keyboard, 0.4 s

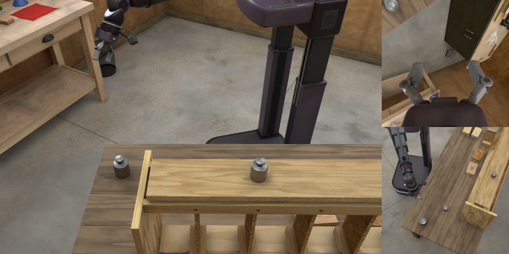R -316 586 1024, -35 82 -46, -24 -55 -80, 70. Camera 1862, -2 65 76, 100 3 0

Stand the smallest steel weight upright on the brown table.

> d81 r19 s72 k14 e7 l6
